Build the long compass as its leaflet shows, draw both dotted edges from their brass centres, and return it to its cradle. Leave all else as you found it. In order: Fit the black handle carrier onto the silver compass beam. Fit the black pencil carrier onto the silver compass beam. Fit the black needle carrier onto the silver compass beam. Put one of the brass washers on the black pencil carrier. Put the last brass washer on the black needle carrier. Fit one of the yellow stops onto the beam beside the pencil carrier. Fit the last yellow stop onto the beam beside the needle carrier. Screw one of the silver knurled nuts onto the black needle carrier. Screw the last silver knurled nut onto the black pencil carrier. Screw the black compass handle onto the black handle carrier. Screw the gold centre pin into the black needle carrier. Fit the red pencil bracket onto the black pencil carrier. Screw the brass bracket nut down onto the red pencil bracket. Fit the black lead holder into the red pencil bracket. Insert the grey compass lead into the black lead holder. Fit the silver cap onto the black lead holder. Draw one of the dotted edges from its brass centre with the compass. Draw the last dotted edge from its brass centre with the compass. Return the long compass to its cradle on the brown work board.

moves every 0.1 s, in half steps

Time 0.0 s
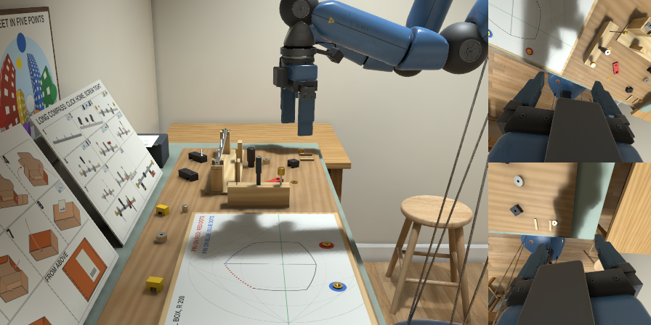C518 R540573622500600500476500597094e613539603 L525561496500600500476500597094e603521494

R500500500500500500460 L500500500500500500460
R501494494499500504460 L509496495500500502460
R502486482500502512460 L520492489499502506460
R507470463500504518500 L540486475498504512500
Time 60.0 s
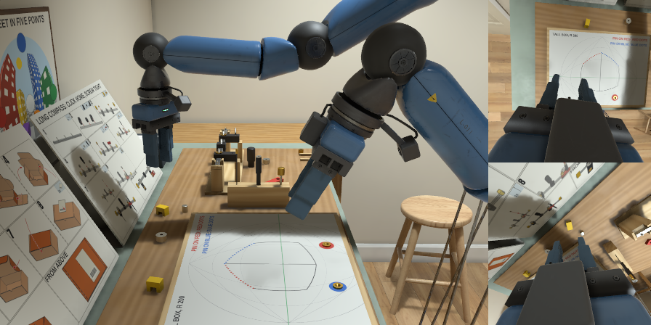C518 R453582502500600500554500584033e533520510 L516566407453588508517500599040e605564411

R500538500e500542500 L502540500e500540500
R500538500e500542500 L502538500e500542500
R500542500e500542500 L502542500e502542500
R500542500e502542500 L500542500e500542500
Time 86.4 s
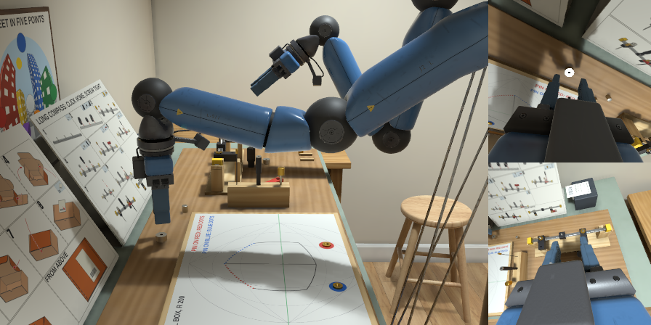C518 R505556577424565502503500600040e594583563 L458599471500600500477500597038e537549460

L497522495
L500512502
L502506502
hold
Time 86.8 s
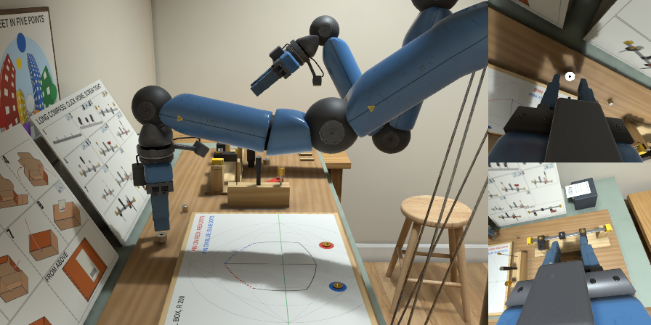C518 R505556577424565502503500600040e594583563 L458602471500600500477500597038e537550460

hold
hold
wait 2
L500508500
L498518498
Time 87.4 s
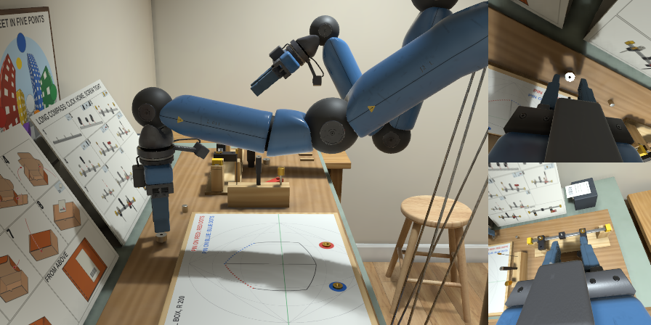C518 R505556577424565502503500600040e594583563 L458603471500600500477500597038e537550460

L498528498
L498532500
L498528502
L500518500
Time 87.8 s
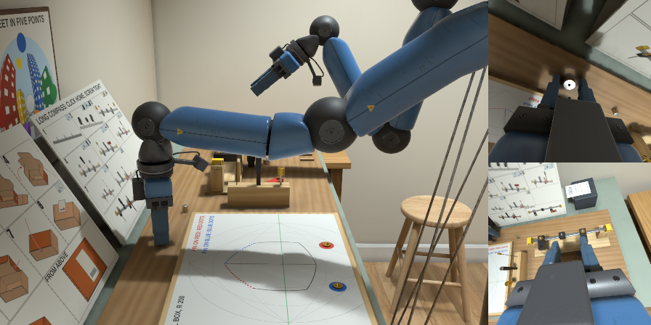C518 R505556577424565502503500600040e594583563 L457609471500600500477500597038e536549460

hold
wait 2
L500500500500500500462
hold
hold
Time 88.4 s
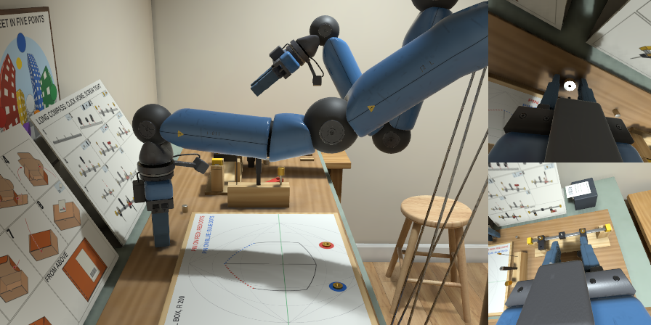C518 R505556577424565502503500600040e594583563 L457610471500600500477500597038e537550460

hold
hold
hold
hold
hold
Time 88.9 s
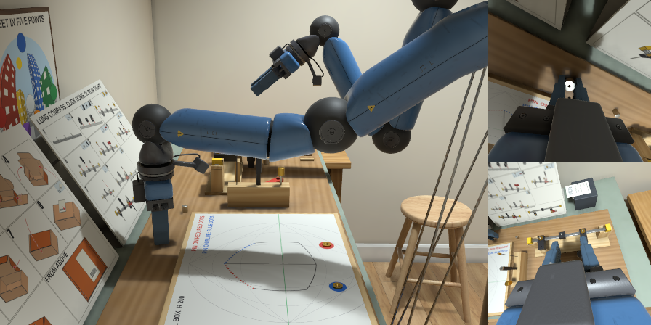C518 R505556577424565502503500600040e594583563 L457610471500600500477500597019e537549460

R502500512500502500500 L501484504
R506500527500504500500 L503470510500494500500
R511500550500508500500 L510466530500480500500
R517500569500512500500 L519464553500464500500
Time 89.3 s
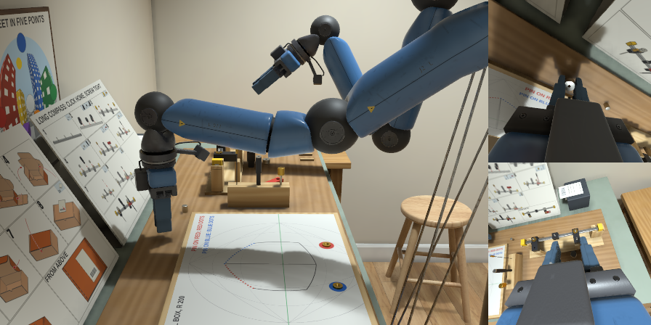C518 R507556585424565505507500600040e594583564 L459604475500600500466500594019e537550462

R516500571500512500500 L527462579500446500500
R514500560500510500500 L533460595500434498500
R510500544500508500500 L536458606500428498500
R505500525 L536456606500426500500
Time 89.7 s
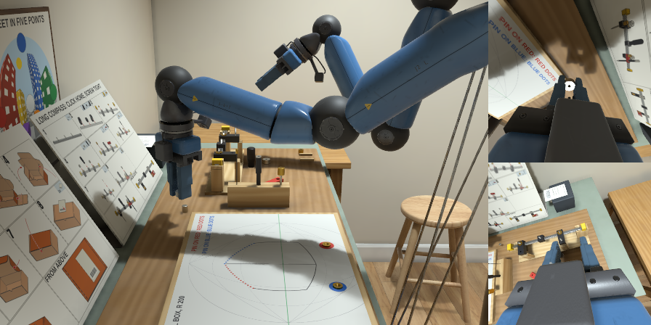C518 R509556597425565510514500599040e595583567 L466595497500600500425500566019e540551471

R503498510 L538456606500424500500
R502498502 L536456606500424500500
L536456606500424500500
L536456606502426500500
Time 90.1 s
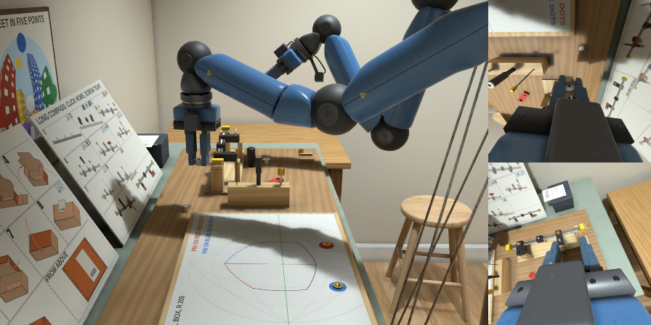C518 R509556597425565510514500599040e594583568 L474585520500600500401500515019e542548483

L536458604502428500500
L533460597500430500500
L529468585500438500500
L523480570502450500500
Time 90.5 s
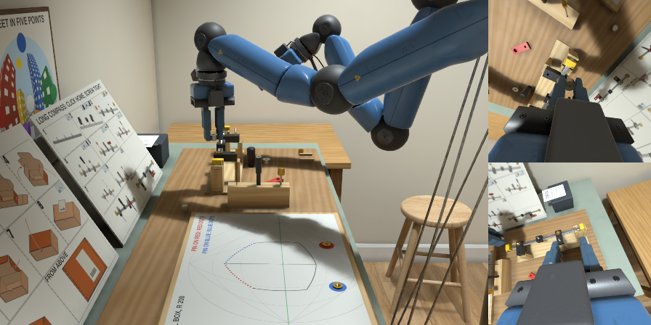C518 R509556597425565510514500599040e594583568 L481578541500600500406500466019e544540495

L517506549502466500500
L512528530500478500500
L504534513500488500500
L499524504
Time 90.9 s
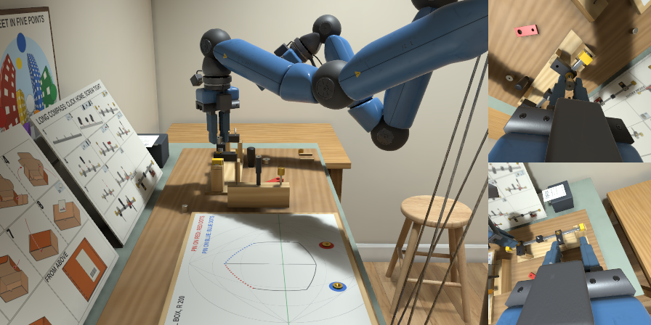C518 R509556597425565510514500599040e594583568 L483583547500600500412500453019e545539499

L500514500
hold
hold
hold
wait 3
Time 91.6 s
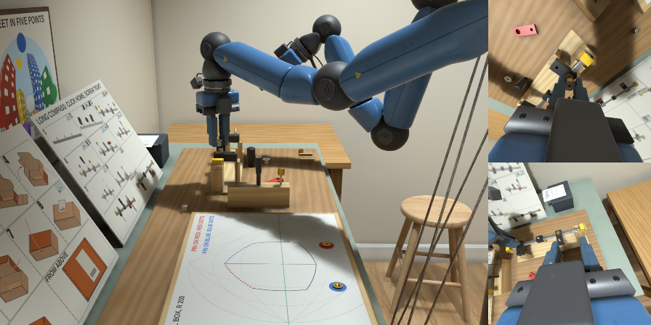C518 R509556597425565510514500599040e594583568 L483584547500600500412500453019e545539498

L500508500
L500514500
L502518498
L502516498
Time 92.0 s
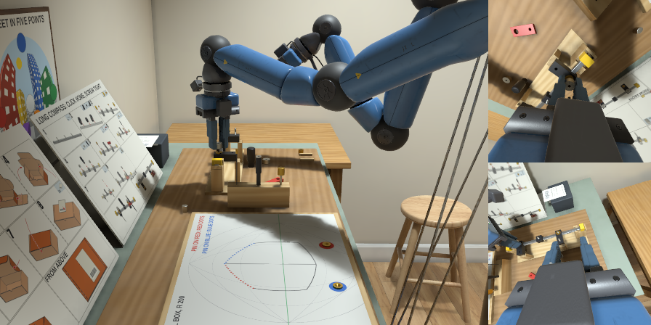C518 R509556597425565510514500599040e594583568 L483586546500600500412500453019e546540498

L500512500
L500504500
hold
hold
